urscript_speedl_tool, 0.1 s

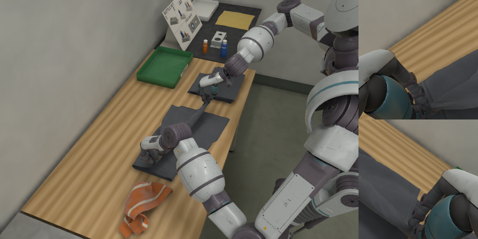R 140 1016 1186, -1 100 0, -93 -1 36, 0, tips 20 51 152, 32 64 155, 4 63 153. L -111 1047 827, -1 100 1, 93 1 -36, 0, tips 23 -49 152, 33 -68 155, 7 -64 153. Base. Camera 1136, 0 70 71, 100 0 0

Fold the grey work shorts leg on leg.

speedl(in_tool([0.001, -0.078, 0.084, 0.00, 0.00, 0.00]), a=5) # right
rq_move(255) # right
set_thumb([0.000, 0.000, 0.000]) # right
set_index([0.000, 0.000, 0.000]) # right
set_middle([0.000, 0.000, 0.000]) # right
speedl(in_tool([-0.001, 0.036, 0.038, 0.00, 0.00, 0.00]), a=5) # left
rq_move(255) # left
set_thumb([0.000, 0.000, 0.000]) # left
set_index([0.000, 0.000, 0.000]) # left
set_middle([0.000, 0.000, 0.000]) # left
set_base([0.000, 0.000, 0.00])
